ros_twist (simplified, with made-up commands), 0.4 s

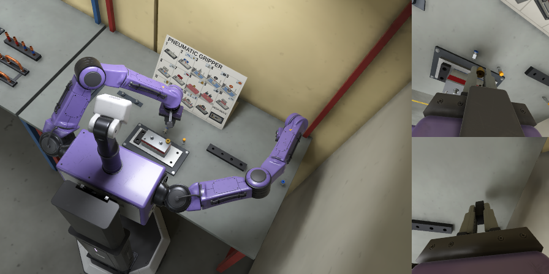R 563 -545 91, 0 0 -100, 25 -97 0, 19. L 423 -47 118, 0 0 -100, 19 -98 0, 19. Base. Camera -320 -342 1547, 46 8 -88, 40 -91 13

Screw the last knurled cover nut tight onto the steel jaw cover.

right_twist: {linear: {x: 0.000, y: 0.000, z: 0.000}, angular: {x: 0.00, y: 0.00, z: 0.00}}
right_gripper: {position: 0.000}
left_twist: {linear: {x: -0.145, y: 0.085, z: 0.043}, angular: {x: 0.01, y: 0.00, z: 1.54}}
left_gripper: {position: 0.000}
cmd_vel: {linear: {x: 0.000, y: 0.000}, angular: {z: 0.000}}
